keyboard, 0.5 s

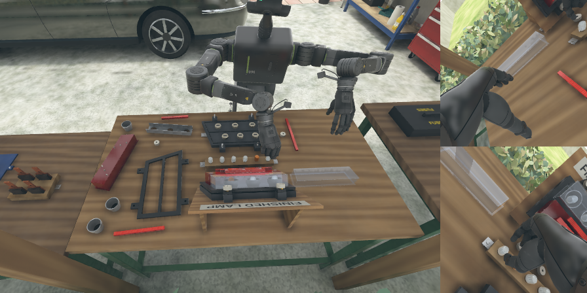R 204 712 545, 0 100 0, 30 0 -96, 15, tips 15 26 124, 15 68 125, 6 44 74, -10 41 66, -21 39 60. L 473 647 662, 0 100 0, 11 0 99, 96, tips 15 12 123, 21 -106 124, 4 -106 125, -13 -107 122, -28 -104 102. Base. Camera 783, 0 77 63, 100 1 0

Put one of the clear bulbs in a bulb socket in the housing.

R> d1 f15 w1
